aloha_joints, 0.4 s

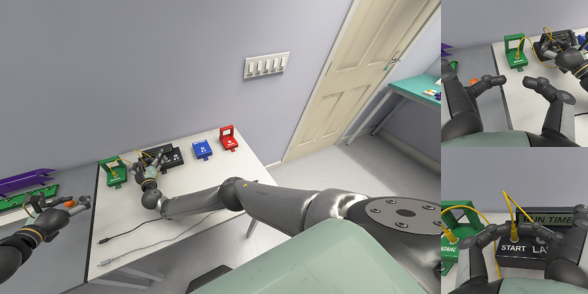R joints 47 -7 -103 49 54 -44 146, 711 121 873, 99 9 -10, 10 -100 2, 9, tips 0 -15 129, 23 96 134, 0 12 130, -23 96 135. L joints 56 87 -95 124 11 -20 162, 555 324 950, 84 -29 -45, -34 -94 -3, 25, tips 0 22 129, 23 -103 129, 0 -21 130, -23 -103 129. Torso joints 751. Base. Camera 128 -28 1477, 63 -27 -73, -39 -92 0
[0.982, 1.518, -1.661, 2.168, 0.197, -0.344, 2.827, 0.20, 0.000, 0.022, 0.129, 0.023, -0.103, 0.129, 0.000, -0.021, 0.130, -0.023, -0.103, 0.129, 0.825, -0.122, -1.795, 0.850, 0.949, -0.762, 2.551, 0.07, 0.000, -0.015, 0.129, 0.023, 0.096, 0.134, 0.000, 0.012, 0.130, -0.023, 0.096, 0.135, 0.751, 0.000, 0.000, 0.000]

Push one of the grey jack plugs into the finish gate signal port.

[1.036, 1.599, -1.598, 2.143, -0.108, -0.059, 2.791, 0.20, 0.000, 0.022, 0.129, 0.023, -0.102, 0.130, 0.000, -0.021, 0.130, -0.023, -0.103, 0.129, 0.847, -0.037, -1.853, 1.071, 1.057, -0.847, 2.436, 0.14, 0.000, -0.019, 0.129, 0.023, 0.102, 0.130, 0.000, 0.017, 0.131, -0.023, 0.103, 0.129, 0.751, 0.000, 0.000, 0.000]
